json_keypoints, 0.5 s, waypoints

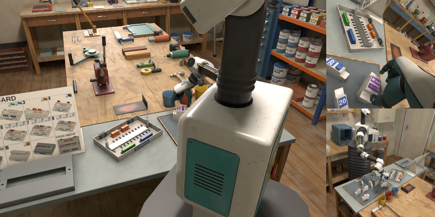R 408 -619 101, 0 0 -100, 89 46 0, 37, tips 15 11 124, 15 83 125, 6 44 74, -10 41 66, -21 39 59. Base. Camera -123 424 812, 44 -72 -53, -86 -52 -1
{"arm": {"points": [408.0, -618.6, 220.8, 382.6, -632.0, 100.9, 433.3, -605.7, 100.8], "thumb": [15.3, 11.0, 124.2], "index": [15.2, 82.6, 125.2], "middle": [6.4, 43.7, 74.5], "ring": [-9.7, 40.7, 65.7], "little": [-21.5, 39.1, 59.4]}, "base": [0.0, 0.0, 0.000]}

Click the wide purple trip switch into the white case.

{"arm": {"points": [408.8, -618.5, 192.6, 383.3, -632.0, 72.6, 434.1, -605.8, 72.5], "thumb": [15.5, 11.2, 124.0], "index": [15.3, 82.8, 125.2], "middle": [6.4, 43.8, 74.5], "ring": [-9.7, 40.4, 65.1], "little": [-21.3, 39.1, 59.5]}}
